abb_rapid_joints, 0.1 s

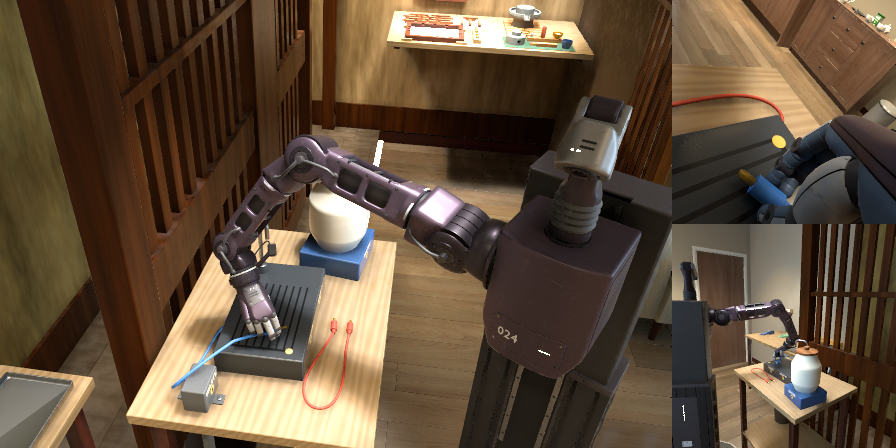R joints -10 105 -56 79 -5 62 50, 205 -491 74, -16 9 -98, 45 89 0, 13, tips 13 26 105, 20 52 105, 6 51 105, -8 34 55, -18 33 50. Torso joints 705. Base. Camera 847 176 980, -65 -51 -57, -63 78 2
MoveAbsJ [-10.2,105.1,-56.2,78.9,-5.2,62.4,50.4], vmax, fine, tool0;
g_MoveTo 12.8;
Set_thumb [12.9,26.3,104.6];
Set_index [19.6,51.9,105.4];
Set_middle [5.6,51.4,105.3];
Set_ring [-8.2,33.8,55.4];
Set_little [-18.0,33.2,49.9];
Set_torso [704.9];
Set_base [0.0,0.0,0.0];

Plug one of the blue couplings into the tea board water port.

MoveAbsJ [-10.4,104.9,-56.2,78.6,-5.5,62.5,50.5], vmax, fine, tool0;
g_MoveTo 0.0;
Set_thumb [12.9,28.0,104.4];
Set_index [19.6,50.9,105.4];
Set_middle [5.6,50.4,105.3];
Set_ring [-8.2,33.9,55.5];
Set_little [-17.8,33.2,50.0];
Set_base [-0.1,-0.1,0.0];
